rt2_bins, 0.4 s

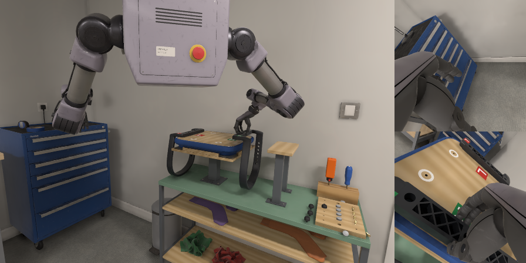R 467 -471 1041, -3 -4 -100, 68 73 -5, 32, tips 14 23 124, 22 70 125, 5 70 125, -13 69 121, -32 65 109. L 592 425 1066, 0 0 -100, -100 0 0, 96, tips 15 12 123, 26 -105 124, 5 -106 125, -16 -106 122, -40 -102 103. Base. Camera -690 96 1263, 96 -24 -17, -24 -97 2

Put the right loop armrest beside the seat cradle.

0 130 132 113 127 128 124 210 128 128 128 128 128 128 128 128 128 128 128 128 128 128 128 128 128 128 128 128 128 0 128 128 128 128 128 128 128 128 128 128 128 128 128 128 128 128 128 128
